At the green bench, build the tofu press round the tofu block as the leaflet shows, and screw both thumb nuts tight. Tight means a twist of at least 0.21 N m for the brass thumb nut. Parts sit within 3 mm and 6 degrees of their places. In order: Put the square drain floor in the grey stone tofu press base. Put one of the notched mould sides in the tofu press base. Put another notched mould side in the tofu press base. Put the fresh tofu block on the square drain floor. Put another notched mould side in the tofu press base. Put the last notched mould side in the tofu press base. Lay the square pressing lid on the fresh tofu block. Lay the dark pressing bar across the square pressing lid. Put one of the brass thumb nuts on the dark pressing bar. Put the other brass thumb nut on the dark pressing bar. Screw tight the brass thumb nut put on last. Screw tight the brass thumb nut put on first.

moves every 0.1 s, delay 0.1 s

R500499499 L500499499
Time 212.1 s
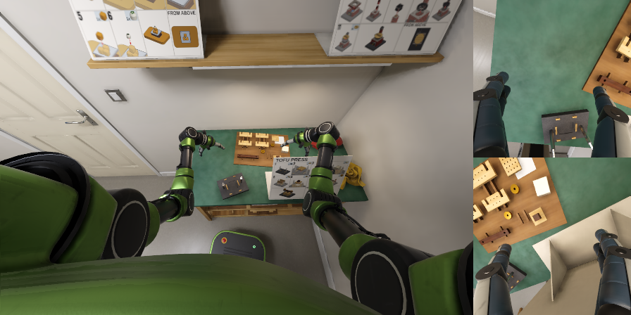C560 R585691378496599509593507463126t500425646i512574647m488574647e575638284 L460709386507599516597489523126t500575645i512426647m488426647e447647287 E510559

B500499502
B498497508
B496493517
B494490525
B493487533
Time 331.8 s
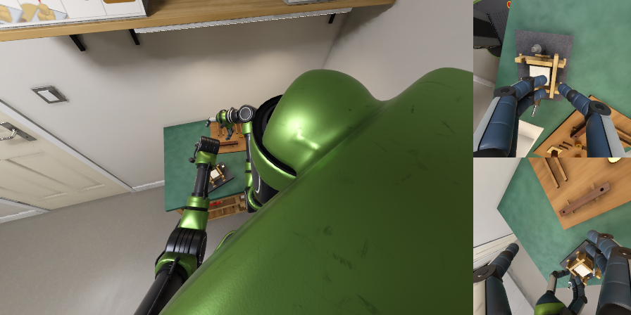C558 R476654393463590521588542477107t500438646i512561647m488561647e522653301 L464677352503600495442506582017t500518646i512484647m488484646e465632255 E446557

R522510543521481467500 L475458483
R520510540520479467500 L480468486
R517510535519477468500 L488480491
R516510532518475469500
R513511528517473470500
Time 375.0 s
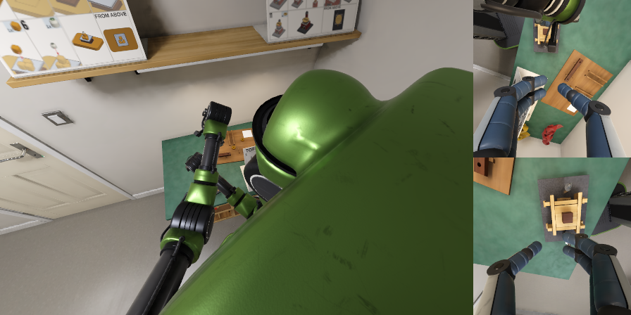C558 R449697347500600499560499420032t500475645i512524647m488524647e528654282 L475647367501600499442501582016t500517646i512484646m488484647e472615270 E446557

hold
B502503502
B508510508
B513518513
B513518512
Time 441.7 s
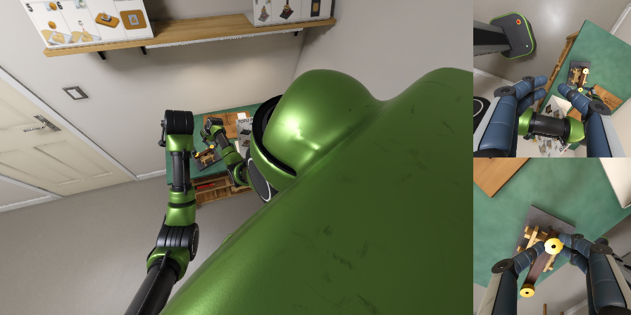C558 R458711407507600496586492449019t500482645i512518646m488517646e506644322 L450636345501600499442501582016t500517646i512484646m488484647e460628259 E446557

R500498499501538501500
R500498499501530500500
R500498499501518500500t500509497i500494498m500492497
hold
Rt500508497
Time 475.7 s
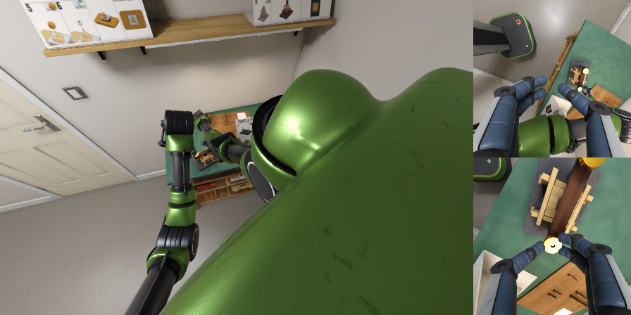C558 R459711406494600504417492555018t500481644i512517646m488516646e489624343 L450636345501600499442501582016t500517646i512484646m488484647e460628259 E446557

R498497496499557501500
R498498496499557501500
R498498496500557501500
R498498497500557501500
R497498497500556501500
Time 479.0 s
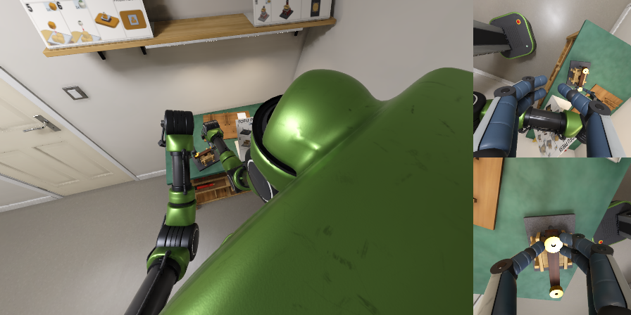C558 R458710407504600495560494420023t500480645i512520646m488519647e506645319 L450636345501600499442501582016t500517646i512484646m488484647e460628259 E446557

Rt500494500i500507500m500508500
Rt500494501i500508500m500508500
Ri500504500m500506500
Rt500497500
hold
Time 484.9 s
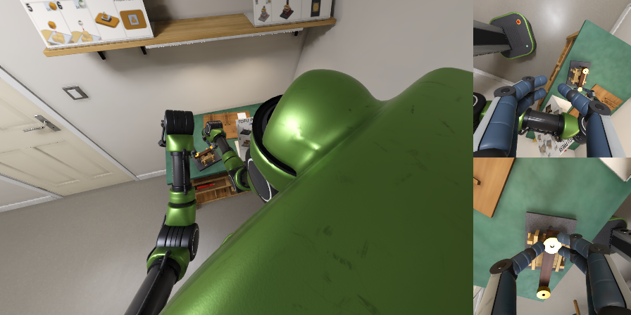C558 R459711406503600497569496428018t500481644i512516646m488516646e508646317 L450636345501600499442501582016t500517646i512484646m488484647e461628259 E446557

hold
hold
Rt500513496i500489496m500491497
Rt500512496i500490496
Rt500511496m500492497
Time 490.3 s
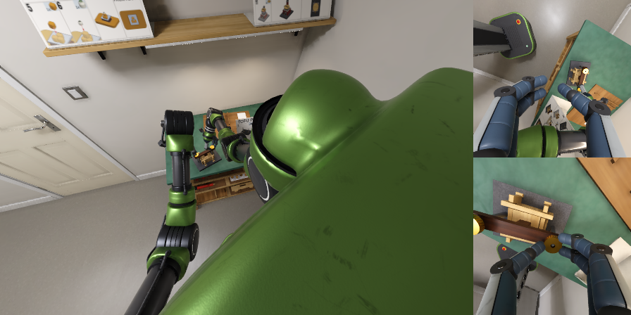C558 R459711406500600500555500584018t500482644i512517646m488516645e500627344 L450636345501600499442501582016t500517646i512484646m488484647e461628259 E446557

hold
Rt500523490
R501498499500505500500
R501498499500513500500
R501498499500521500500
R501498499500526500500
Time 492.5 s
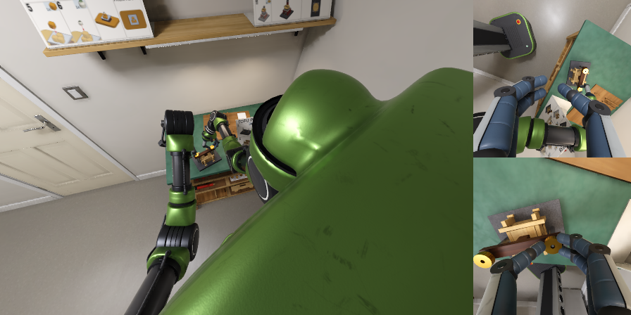C558 R458711406501600500589500546017t500482644i512516646m488516645e505636335 L450636345501600499442501582016t500517646i512484646m488484647e461628259 E446557

R501498498500506501500
R501498498500512501500
R501498498500517500500
R501498498501518500500
R501498498501514500500
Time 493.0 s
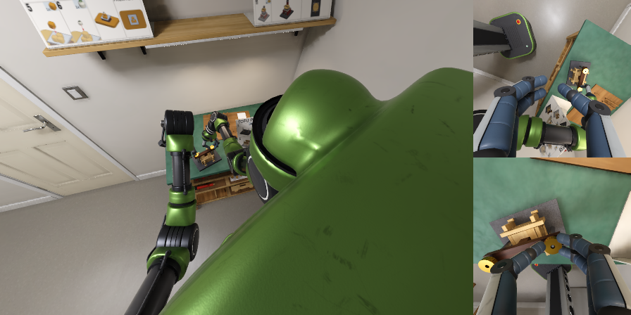C558 R458711406500600500594500535017t500482644i512515646m488517646e506638333 L450636345501600499442501582016t500517646i512484646m488484647e461628258 E446557

hold
hold
hold
hold
R501498498500508500500
R501498498500515500500t500522490i500484493m500483493
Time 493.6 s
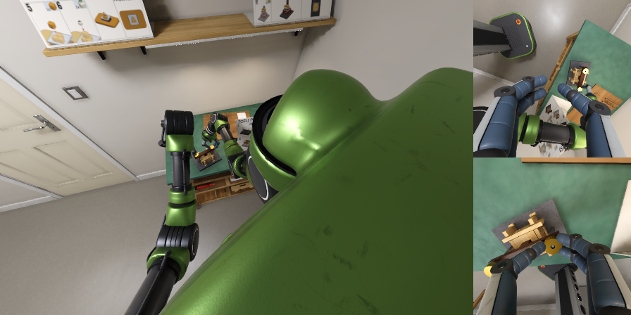C558 R458711406500600500597500526017t500482644i512515646m488517646e507639330 L450636345501600499442501582016t500517646i512484646m488484647e461628258 E446557

R501498498500515500500
hold
hold
hold
hold
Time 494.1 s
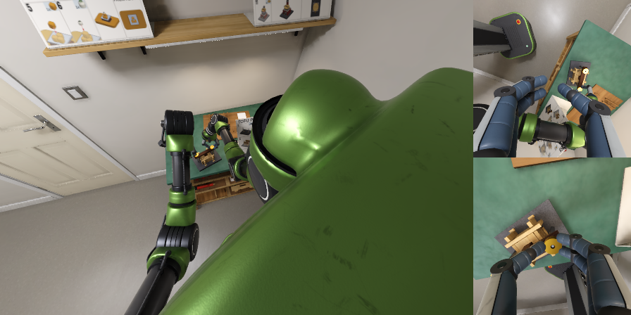C558 R458711406500600500599500513017t500482644i512515646m488517646e507641329 L450636345501600499442501582016t500517646i512484646m488484647e461628259 E446557

Rt500517493i500488495m500487495
Rt500506498i500496499m500495499
Rt500499500i500501500m500501500
Rt500498500i500502500m500502500
R501499498t500497500i500503500m500503500
Rt500497500i500504500m500504500
Rt500493500i500509500m500507500
hold
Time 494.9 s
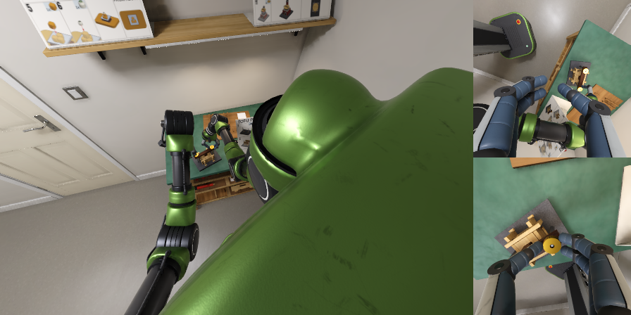C558 R458711407500600500599500512028t500476645i512521646m488522646e507641329 L450636345501600499442501582016t500517646i512484646m488484647e460628259 E446557

Rt500496501
Rm500503501
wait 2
R500498498
R500496498
R500493498
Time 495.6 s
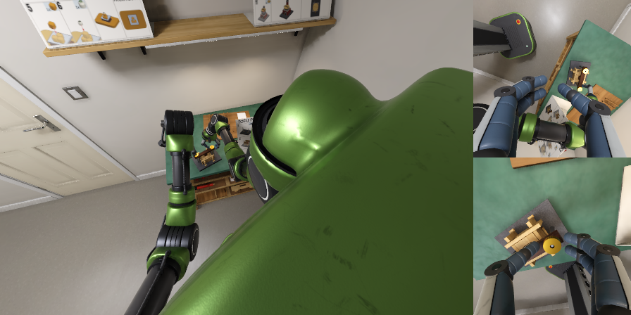C558 R458711406500600500599500512038t500472645i512527646m488527647e507641328 L450636345501600499442501582016t500517646i512484646m488484647e460628259 E446557

R500489499
R501486499
R501485499
R501487498
hold
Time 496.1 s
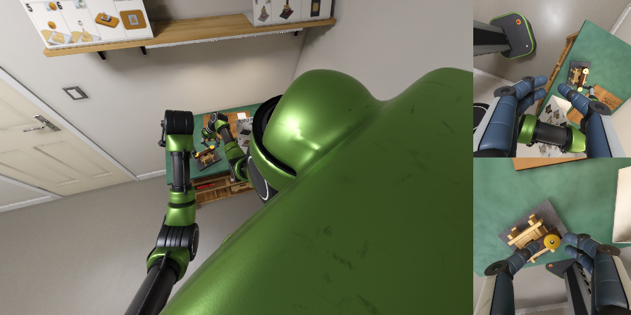C558 R458706406500600500599500512038t500472645i512527646m488527647e507641328 L450636345501600499442501582016t500517646i512484646m488484647e460628259 E446557

hold
hold
R500498499
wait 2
R500499498
R499501497
R499503497
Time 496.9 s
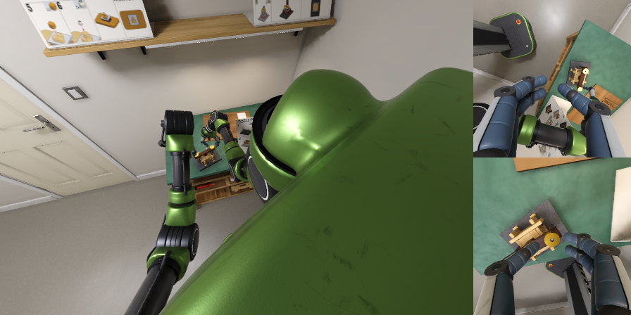C558 R458705406500600500599500512038t500472645i512527646m488527647e507641328 L450636345501600499442501582016t500517646i512484646m488484647e460628259 E446557

R499505497
R500506498
R500506498
R500506499
R500506499
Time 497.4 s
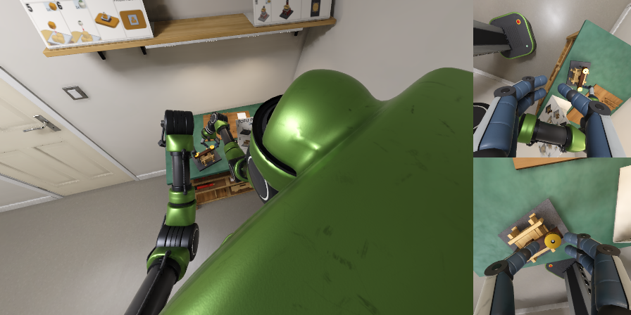C558 R458708406500600500599500512038t500472645i512527646m488527647e507641328 L450636345501600499442501582016t500517646i512484646m488484647e460628259 E446557

R500506499
R501506498
R501505498
hold
hold
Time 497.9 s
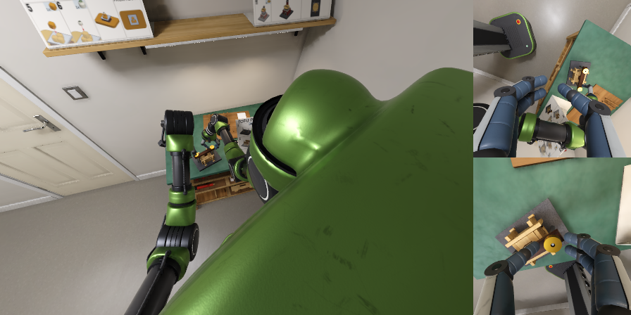C558 R458711406500600500599500512038t500472645i512527646m488527647e507641328 L450636345501600499442501582016t500517646i512484646m488484647e460628259 E446557

hold
Rt500503500i500499501m500497500
Rt500511500i500490501m500488500
Rt500511500i500489500
R500499498t500506499i500495499m500495499
Rt500513495i500490496m500489496
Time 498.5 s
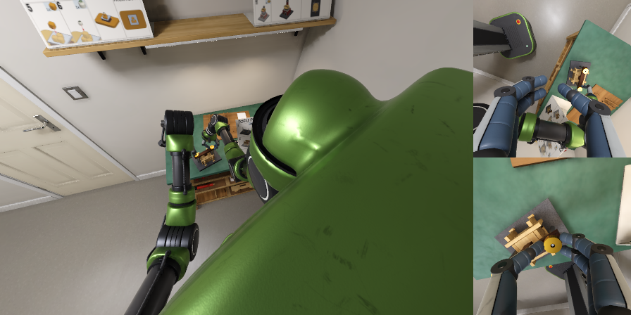C558 R458711406500600500599500512021t500480646i512519647m488518647e507641328 L450636345501600499442501582016t500517646i512484646m488484647e460628259 E446557

Rt500516493i500489496m500488495
Rt500519492i500486495m500486495
Rt500521490i500484494m500483493
Rt500522490i500483494
R500498499500506500500m500483493
R500498499500514500500i500482493
R500498499500521501500
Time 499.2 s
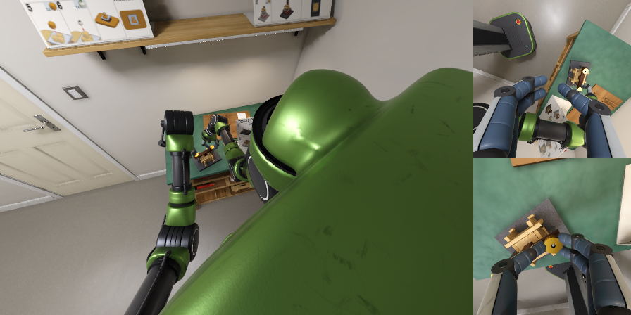C558 R458711406500600500600500509017t500483644i512518646m488516646e507642327 L450636345501600499442501582016t500517646i512484646m488484647e461628259 E446557

R501498499500524501500
R501498499500525501500
R501498499500525500500
R501498499501519500500
R501498498501512500500
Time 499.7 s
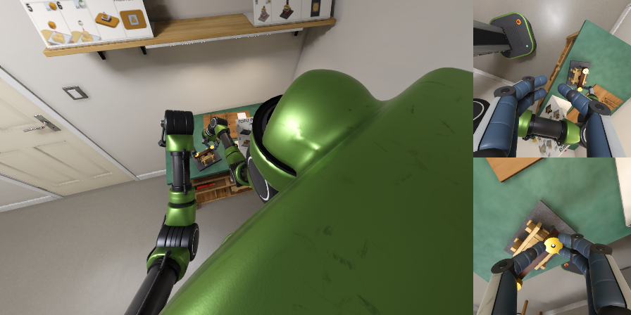C558 R458711406500600500597500478017t500483644i512517646m488516646e509644322 L450636345501600499442501582016t500517646i512484646m488484647e461628259 E446557

hold
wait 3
Rt500513495i500490497m500490497
Rt500502499i500498499m500498499
Rt500499500i500501500m500501500
Rt500498500i500503500m500502500
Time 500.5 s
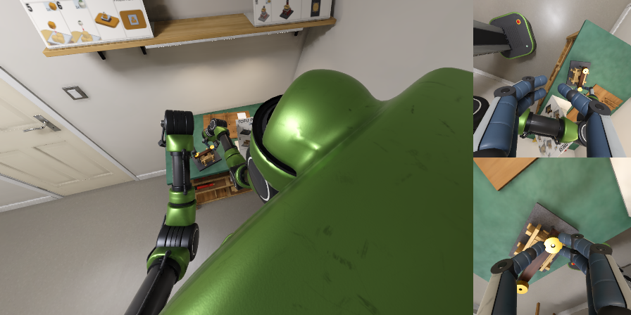C558 R458711406500600500596500471020t500480645i512518646m488517646e509645321 L450636345501600499442501582016t500517646i512484646m488484647e461628259 E446557

Rt500497500i500504500m500503500
Rt500495500i500506500m500508500
Rt500493500i500506500m500508500
R500499499
hold
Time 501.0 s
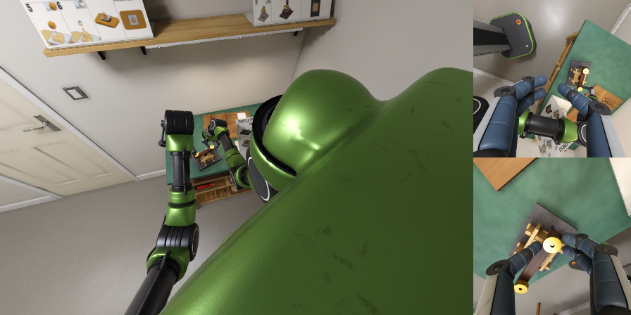C558 R458711406500600500596500471034t500474645i512525646m488524646e509645321 L450636345501600499442501582016t500517646i512484646m488484647e460628259 E446557

Ri500502500
Rt500500501
hold
Rm500501500
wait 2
R500492499t500502499m500499500 L495500495
R500485498501498499500t500505499i500497500m500497500 L488502491
R498479497503493496500t500502499i500499500m500499500 L477504485
R496477496506487492500t500499500 L468507480
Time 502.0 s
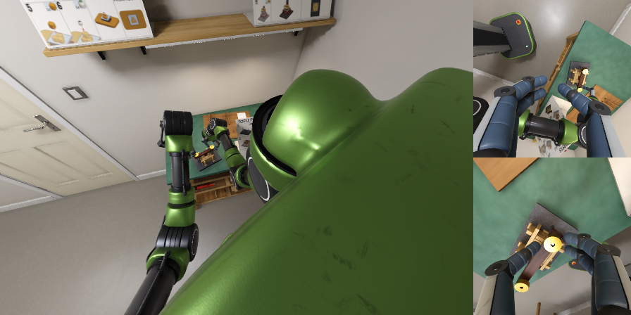C558 R458709406500600501596500472034t500475645i512526646m488525646e509645321 L448637344501600499442501582016t500517646i512484646m488484647e459629257 E446557

R493482495511478487500 L463507477
R491488494515471484500 L463508477
R491494493517465482500 L471506481
R491496492518462482500 L480504486
R492497492518460483500 L490502492
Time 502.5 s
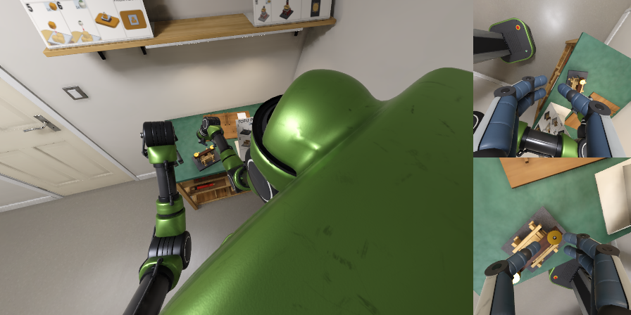C558 R456703405515597521599484504036t500473645i512526646m488526646e506646317 L435640337501600500442501582016t500517646i512484646m488484647e454634252 E446557

R492497492518459485500
R493497492517459486500
R493497492516458487500
R493497492516457487500
R493498492516457488500
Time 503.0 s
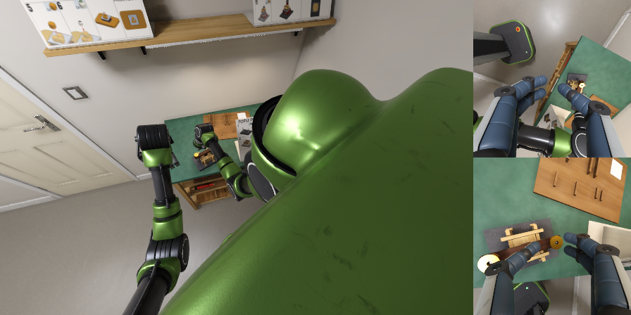C558 R453702403512584552577459549036t500473645i512526646m488526646e508649309 L433640335501600499442501582016t500517646i512484646m488484647e453634251 E446557

R494497492516457489500
R495497492515456489500
R495497493514456490500
R495497494514456490500
R495497494514455491500
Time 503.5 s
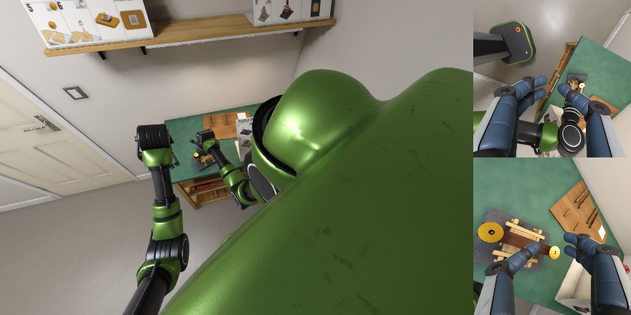C558 R450701401486571569531437571036t500473645i512526646m488526646e512651303 L433640336501600499442501582016t500517646i512484646m488484647e453634251 E446557

R495497494514455491500
R496497494514455492500
R496497494514455492500
R496497495514455492500
R495497495514455492500
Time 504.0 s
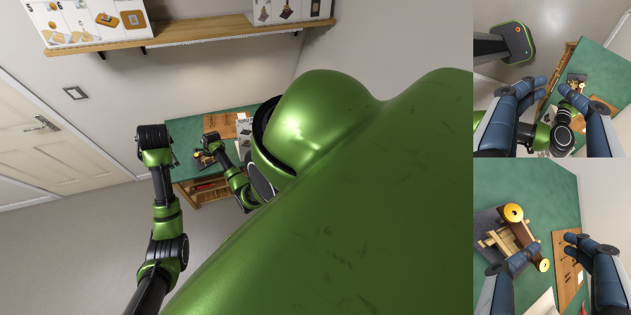C558 R447700400451561562480423561036t500473645i512526646m488526646e515652301 L433640336501600499442501582016t500517646i512484646m488484647e453634251 E446557

R495497495514455492500
R495497496514455492500
R495497496514455492500
R496498496514455492500
R495498496514455492500
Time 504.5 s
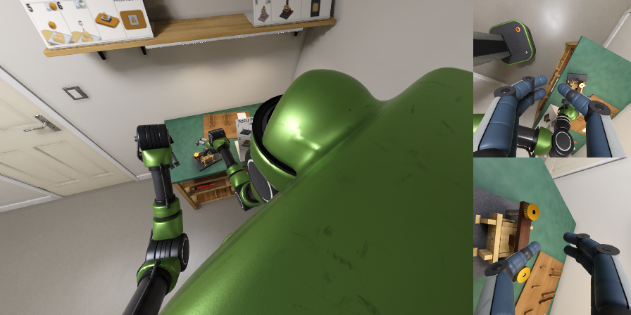C558 R444699398426558535445419521036t500473645i512526646m488526646e514651305 L433640336501600499442501582016t500517646i512484646m488484647e453634251 E446557

R495498496515456491500
R494498495515456491500
R494498495515456490500
R494498496515456490500
R493498496516456490500
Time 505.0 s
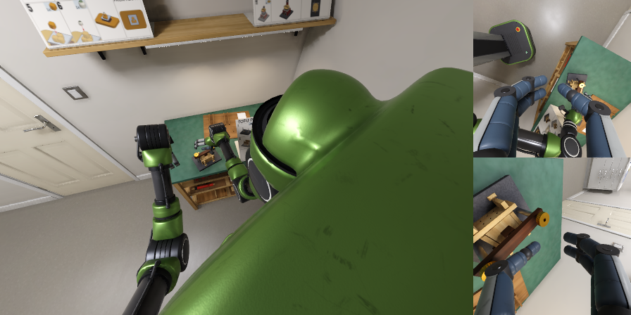C558 R442699396422563503439426473036t500473645i512526646m488526646e512649311 L433640335501600499442501582016t500517646i512484646m488484647e453634251 E446557

R493498496516456489500
R493499495517457489500
R493499495517457488500
R492499494517457488500
R492499494518458487500
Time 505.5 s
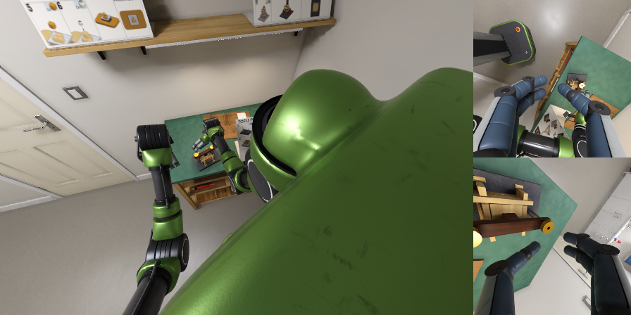C558 R439699394442577474465447423036t500473645i512526646m488526646e506645319 L433640335501600499442501582016t500517646i512484646m488484647e453634251 E446557

R492500494519458486500
R492501494519459486500
R492501494520459485500
R492501493520460485500
R492501492521461485500
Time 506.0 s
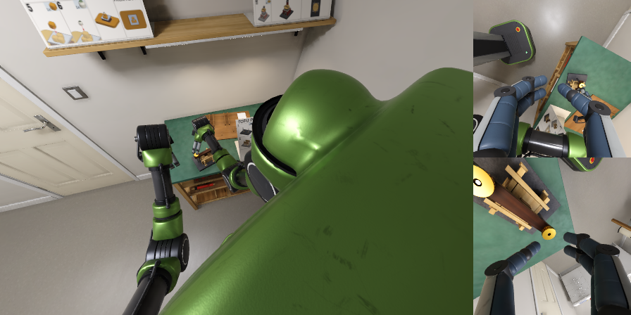C558 R437701392476593472509473404036t500473645i512526646m488526646e501644318 L433640335501600499442501582016t500517646i512484646m488484647e453634251 E446557

R493504492520464485500
R494508493519468487500
R496511495514477490500
R498512496509485494500
R499509497505492497500
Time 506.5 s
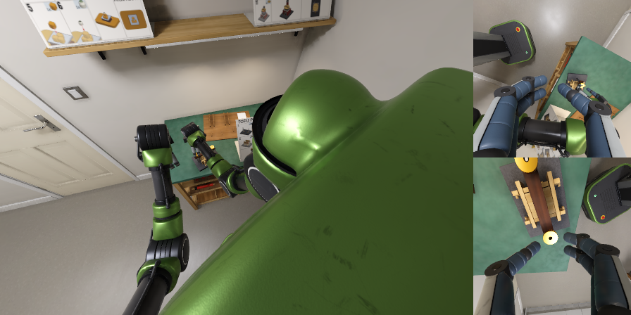C558 R435704390502600491547491412036t500473645i512526646m488526646e499646314 L433640335501600499442501582016t500517646i512484646m488484647e453634251 E446557

hold
R500501498
hold
hold
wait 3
L500499498
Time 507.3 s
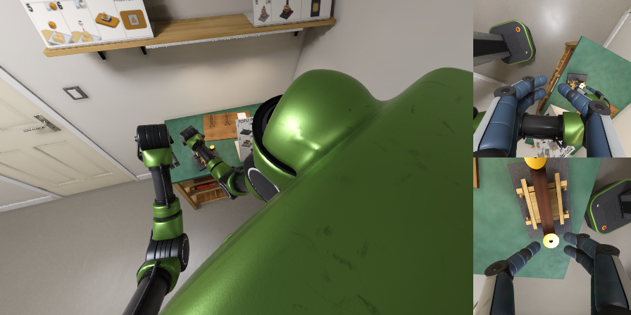C558 R435706390504600494552493415036t500473645i512526646m488526646e499646313 L433640335501600499442501582016t500517646i512484646m488484647e453634251 E446557

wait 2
R500500499
R499501500500501500500
R499503500
R499505500
R499506499
R500506499
R500506499
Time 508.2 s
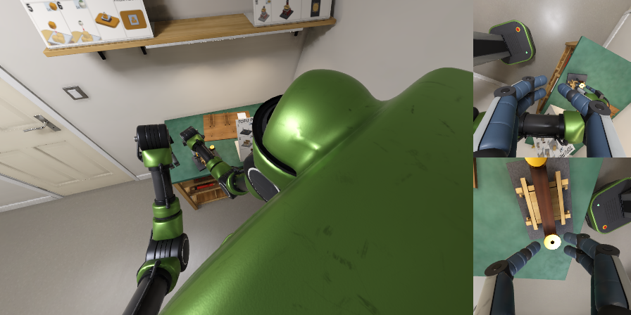C558 R434708390504600494551493414036t500473645i512526646m488526646e499645313 L433640335501600499442501582016t500517646i512484646m488484647e453634251 E446557

R500506499
R501506498
R501505498
hold
R500500499
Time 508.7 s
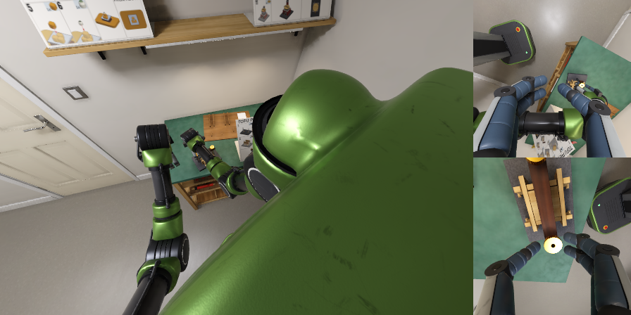C558 R435710390504600494551493414036t500473645i512526646m488526646e499645314 L433640335501600499442501582016t500517646i512484646m488484647e453634251 E446557

hold
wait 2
Rt500503500i500497500m500497500
Rt500504500i500496500m500496500
hold
Rt500504500i500496500m500496500
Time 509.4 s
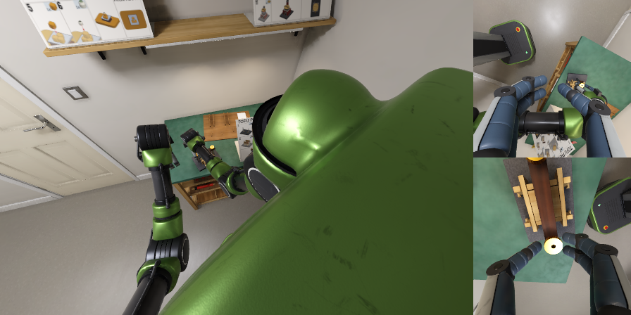C558 R434710390504600494551493414029t500476645i512523646m488523646e499645314 L433640335501600499442501582016t500517646i512484646m488484647e453634251 E446557

Rt500504500i500496500m500496500
Rt500504500m500496500
Rt500501500i500499500m500499500
Rt500506498i500496499m500496499
Rt500514494i500489496m500489496
Rt500522490i500483494m500483494
Rt500519491i500485494m500485494
Rt500519492i500485494
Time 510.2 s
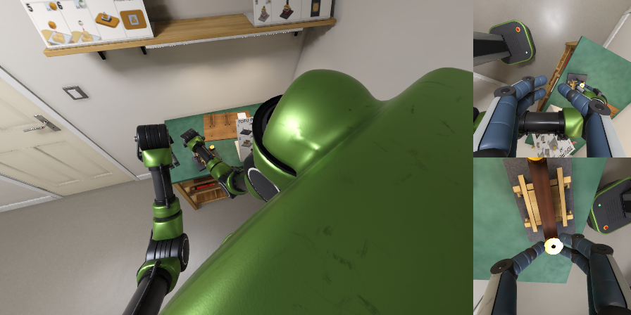C558 R434711390504600494551493414018t500483643i512518646m488517646e499645313 L433640335501600499442501582016t500517646i512484646m488484647e453634251 E446557

R501498498500501500500t500518493i500485495
R501498498500506500500t500517493m500486495
R501498498500514500500
R501498498500526500500
R502498498500536500500i500486495m500487495
R502498498500543500500t500517493
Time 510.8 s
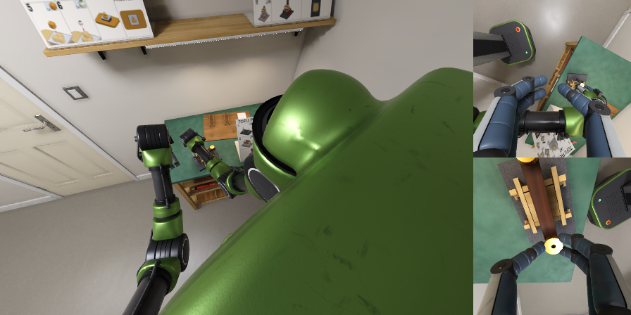C558 R435711390503600493535493407018t500482644i512518646m488517645e497645314 L433640335501600499442501582016t500517646i512484646m488484647e453634251 E446557

R502498498501548500500i500487495
R502498498501551500500t500516494m500488496
R502498498501554499500
R502498498500556499500
R502498497500557499500
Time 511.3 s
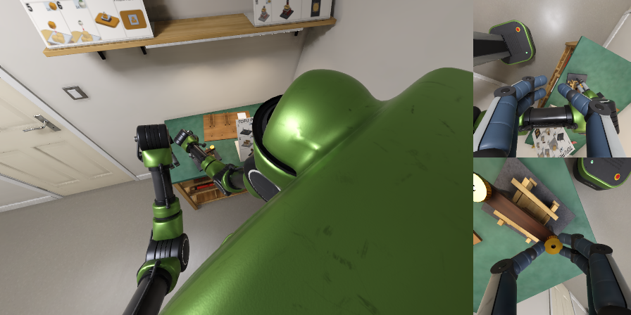C558 R435711390497600493469493405018t500482644i512517646m488517646e491641317 L433640335501600499442501582016t500517646i512484646m488484647e453634251 E446557

R502498497500557499500t500516494i500488496
R501498497501556499500m500489496
R501498497500556499500t500515494
R501498496500556500500
R501498496500556500500
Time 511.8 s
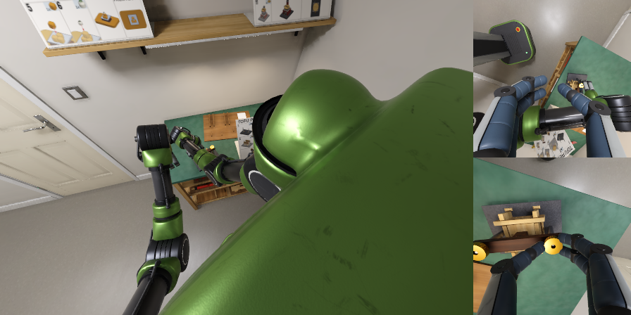C558 R435711390493600497411493454018t500482644i512517646m488517646e483634325 L433640335501600499442501582016t500517646i512484646m488484647e453634251 E446557

R501498496500556500500
R500498496500556499500
R500498496499556500500
R500498496499556500500
R499498496499556500500
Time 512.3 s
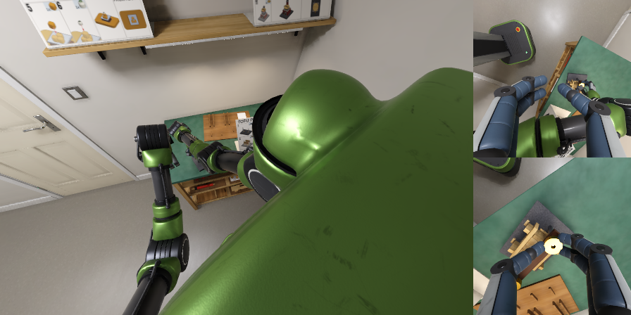C558 R435711390493600503405493529018t500482644i512517646m488517646e478625334 L433640335501600499442501582016t500517646i512484646m488484647e453634251 E446557

R499498496499556500500
R499498497500557500500
R499498497500557501500
R498498497500557501500
R498498497500556501500
